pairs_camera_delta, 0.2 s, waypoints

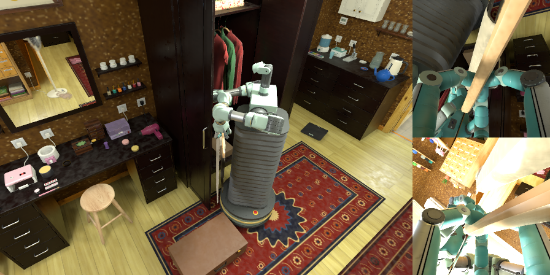R 104 -55 1511, -8 88 -46, 100 9 -1, 0, tips 0 -5 132, 1 5 132, -10 6 131. L 94 -18 1476, 9 49 87, -65 69 -32, 1, tips 0 9 133, 7 -5 133, -7 -3 133. Camera 2275, 0 -75 -67

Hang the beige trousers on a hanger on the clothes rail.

R: position x=+0 y=-1 z=-1 rotation rx=+1.3 ry=+0.0 rz=+0.0 thumb thumb_x=+0 thumb_y=+9 thumb_z=-7 index index_x=-9 index_y=-9 index_z=-9 middle middle_x=+7 middle_y=-5 middle_z=-6 | L: position x=+0 y=+0 z=+1 rotation rx=+0.7 ry=+0.1 rz=+0.0 grip=+54 thumb thumb_x=+0 thumb_y=+24 thumb_z=+0 index index_x=+26 index_y=-15 index_z=-2 middle middle_x=-25 middle_y=-15 middle_z=+0
